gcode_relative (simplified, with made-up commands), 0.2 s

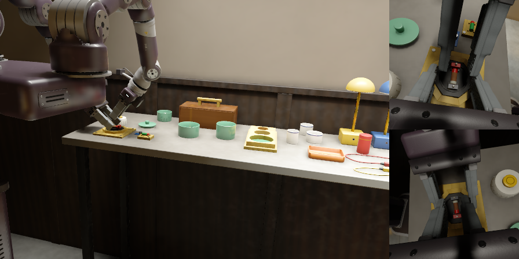R 449 48 74, -16 60 -79, 96 26 0, 25. L 446 61 36, 20 -72 -67, -96 -27 0, 56. Base. Camera -498 -764 379, 86 43 -28, 46 -89 4

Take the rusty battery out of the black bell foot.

T1 G91 G1 X-1.4 Y2.8 Z-3.8 A0.0 B0.0 C-0.5 S20.4
